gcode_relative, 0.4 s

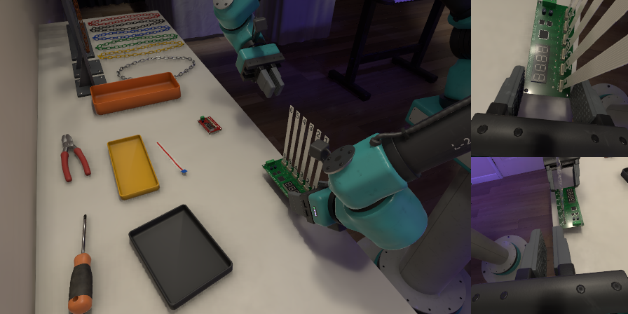R 634 -192 162, -13 90 -41, 99 14 0, 12. L 643 40 50, 11 -78 -62, -99 -14 0, 59. Camera 912 395 517, -23 -72 -66, -95 30 1

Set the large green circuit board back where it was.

T1 G91 G1 X0.1 Y-0.1 Z0.5
T2 G91 G1 X12.4 Y-1.2 Z-1.4 A0.1 B0.0 C-2.1 S40.5
